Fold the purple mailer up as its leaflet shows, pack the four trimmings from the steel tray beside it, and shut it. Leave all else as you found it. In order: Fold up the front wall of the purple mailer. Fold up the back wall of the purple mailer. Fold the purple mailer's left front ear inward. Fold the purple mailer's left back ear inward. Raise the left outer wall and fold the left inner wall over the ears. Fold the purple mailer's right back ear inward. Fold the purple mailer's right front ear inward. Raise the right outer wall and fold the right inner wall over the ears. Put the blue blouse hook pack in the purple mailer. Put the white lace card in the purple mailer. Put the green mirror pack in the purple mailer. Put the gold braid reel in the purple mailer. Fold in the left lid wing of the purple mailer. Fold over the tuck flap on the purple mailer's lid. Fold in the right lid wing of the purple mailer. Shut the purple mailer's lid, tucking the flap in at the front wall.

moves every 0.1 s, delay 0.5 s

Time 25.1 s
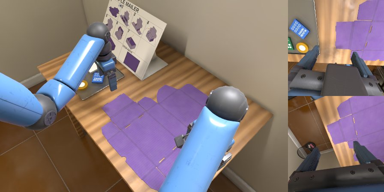C551 R540643311500600500445500584094e498608248 L461661400500600500555500416094e427615329

hold
B500503501
B501511504
B502522507
B502533511
B502542514
B502548516
L498501502 B503552517
B503552518
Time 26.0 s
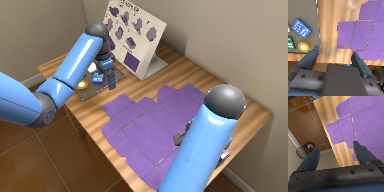C551 R538643315499600500444499583094e496608253 L457660404500600501555501417094e424615333

B503550517
B502546516
B502541514
B502533511
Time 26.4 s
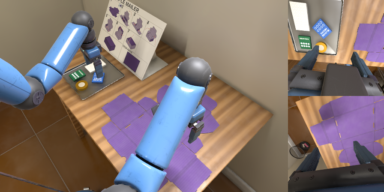C551 R520643344500600500440500580094e485608274 L435661427500600500560500420094e409615350

B502523508
B501513505
hold
hold
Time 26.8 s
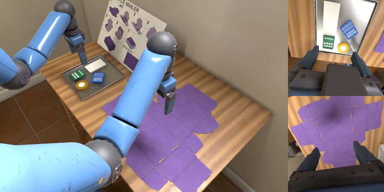C551 R507643363500600500436500577094e472608295 L418661443500600500563500423094e393615368

hold
hold
hold
hold
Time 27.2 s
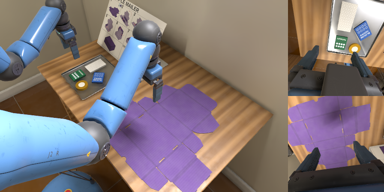C551 R501643370500600499435500576094e468608302 L412662449500600500565500424094e388615373

hold
hold
hold
R501501498501500500491 L511500490499503497460
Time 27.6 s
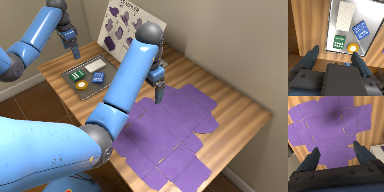C551 R502643369500600500435500576094e468608301 L412661448500600500565500424094e388615373

R500503498502500500500 L522502481496506493460
R499505498502500501500 L532504470494508489460
R499506497503499501500 L540505460493509485500
R500507496504499500500 L541505451491509483500
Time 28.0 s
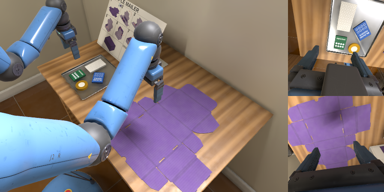C551 R502643370500600500435500576094e468608302 L413661448501600500564499423094e388615373

R500507496504500500500 L539505446490509483460
R500508495504500501500 L537505445490508483462
R499509495505500501500 L535504444490507483500
R499510495505500501500 L534504443489505483500
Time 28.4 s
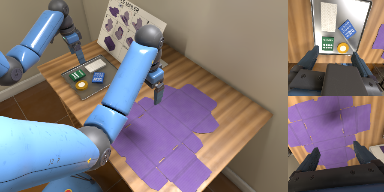C551 R502645369499600504434496575085e468610299 L428663433518598489552481417075e388617367

R499510495505500501500 L532504442487504483500
R499511494505500500500 L527504440486503482500
R498511494505500500500 L523504438486502482500
R498510494505500501500 L519504436485500483500
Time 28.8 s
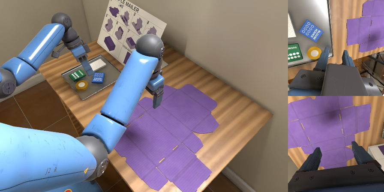C551 R502649367498599510435491575085e466613294 L442665411537589474537460416030e385619356

R498509494505500501500 L515503435483498483500
R498508495505501500500 L510503435481496483500
R498508496505501500500 L505504435479494484500
R498508496504500500500 L497503435475490485500
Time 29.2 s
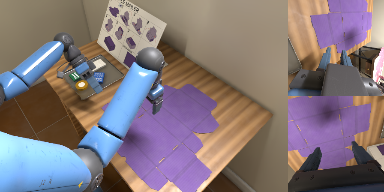C551 R501654365497598518435485574085e464615287 L455667385556570456519437425030e379620344

R498506496503500500500 L489502440472487486500
R498505496503501500500 L478502452472484490500
R499505497503501500500 L471501466473482495500
R499504498 L473501478478484499500
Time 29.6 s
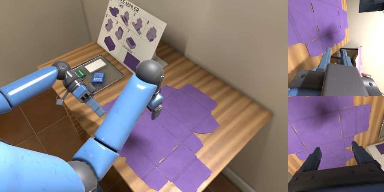C551 R500658362496597525435479573085e461617281 L460669356573540444504416446030e368619331

R499503499501500500500 L479501487485489501500
L489500495492494501500
L497500499
R501500500
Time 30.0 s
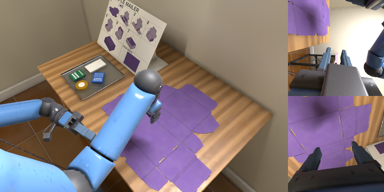C551 R500661361497595530436475573085e459618277 L450669333590504456499401490030e353614322

hold
hold
R499504500e500504500 L500504500e501505501
R499511500e500512500 L500512500e501512501
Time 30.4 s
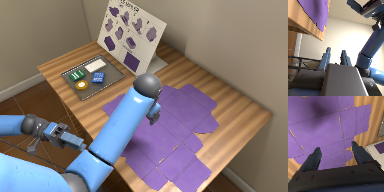C551 R499661361497595531436474572085e458619277 L446669331593500464500400500030e346611320

R500518500e500518500 L500518500e501519501
R501524500e500520499 L500523500e502522502
R500525500e500520499 L500525500e503522502
R500521499e500520499 L500521500e502521501
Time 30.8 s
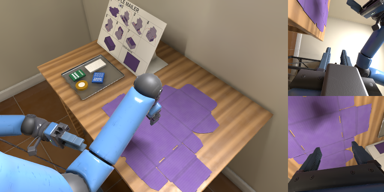C551 R499662361497595531436474572085e458619277 L446670331593500464500400500030e346612321

R500519500e500520500 L500519500e500520500
R500519500e500520500 L500520499e500520500
R499519500e500520500 L500519500e500520500
R500519500e500520500 L500518500e500520499
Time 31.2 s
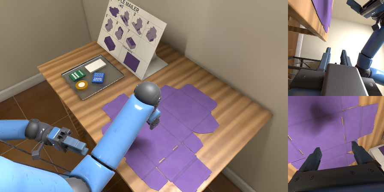C551 R499672361497595531436474572085e458628276 L446680331593500463500400500030e347621321

R500517500e500520500 L500517500e498519499
R500511500e501519501 L500512500e496517498
R500504500
hold
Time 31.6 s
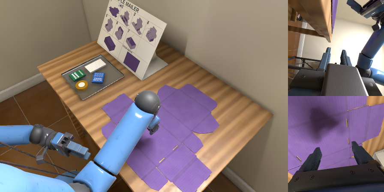C551 R499681360497595531436474572085e458637276 L446689331593500463500400500030e347630321

hold
L500501500
hold
R500502500
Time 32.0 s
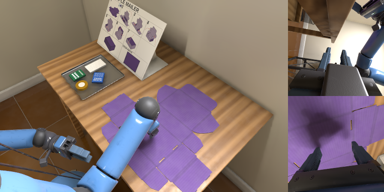C551 R499686360497595531436474572085e458644277 L446694331593500463500400500030e346637320

R500507500
R500512500
R499513499
R498512498
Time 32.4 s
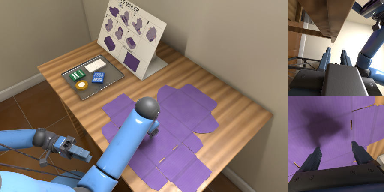C551 R499686360497595531436474572085e458644277 L446694331593500463500400500030e346636320

R491508492
R482507484
R473507477
R468507473
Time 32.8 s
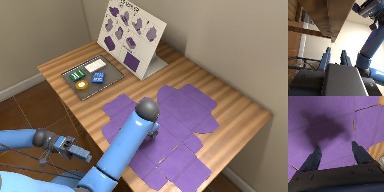C551 R499690360497595531436475572085e458644276 L446694331593500463500400500030e346636320

R466507471500501503500
R467507473
R473507477
R480507483 L500500500
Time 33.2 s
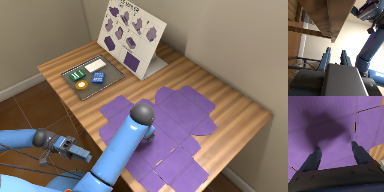C551 R494690355498595531435476572085e453645270 L446695331593500463500400500030e346636321

R488507490
hold
hold
hold
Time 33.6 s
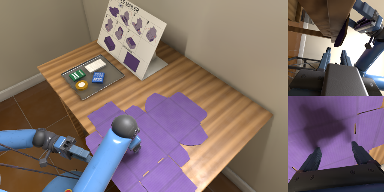C551 R482690345499595531435476572085e446645257 L446695331593500463500400500030e346636321

R500494496503501500495 L504500504500500500470
R505481495505502498500 L507499508499499499500
R515469495507509501500 L505499506
R522466495508517507500 L501500502500500500500
R523473495507525513500
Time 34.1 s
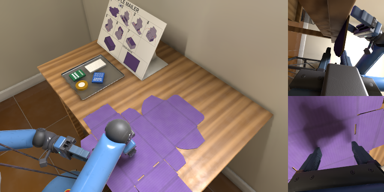C551 R479691343498595530435476572085e445645254 L446695331593500463500400500030e346636320

R522481496507531517500
R524483496508534519500
R526482494508533520500 L500499501
R526483492507532522500 L501495503499501500500
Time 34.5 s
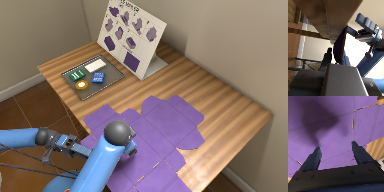C551 R484681341501592538443469576080e442645252 L448694333593499464499400500010e349637321

R527484492507532523500 L502490505499502501500
R527485491507531524500 L504483510498504501500
R527487489507530525500 L505477514497506501500
R527489488506529526500 L506471519496507502500
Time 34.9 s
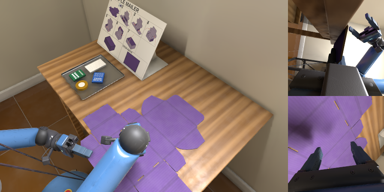C551 R494672339497587549494451587080e443645256 L448694333593500464500400500006e349637320

R527492488506527527500 L508467521496508503500
R527494488506526529500 L510464523496509503500
R526496487505525530500 L511463524495510503500
R526498484505524531500 L512464524496509503500
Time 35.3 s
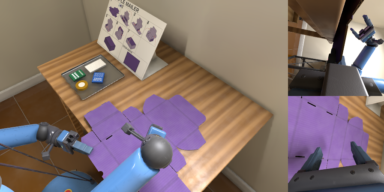C551 R506664335493579561552451570080e447645260 L449689337591500459501400503006e353638316

R527500481505523532500 L512466522496508503500
R528501479505521533500 L511470519496507503500
R528502479505519533500 L510475516497506503500
R527504479506517534500 L507482511498505502500
